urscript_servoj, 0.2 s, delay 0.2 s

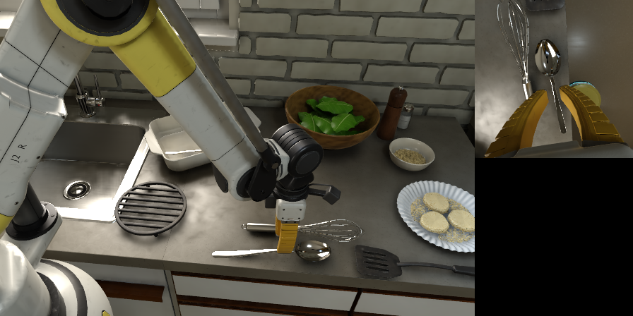R joints -33 43 152 0 90 27, 462 280 962, 0 0 -100, 9 -100 0, 24. Torso joints 256. Camera 411 -208 1620, -8 75 -65, 99 10 0
servoj([-0.5739, 0.7484, 2.6601, 0.0019, 1.5717, 0.4798])
rq_move(199)
set_torso([0.256])

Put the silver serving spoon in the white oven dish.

servoj([-0.5737, 0.8420, 2.7381, 0.0019, 1.5729, 0.4798])
rq_move(200)
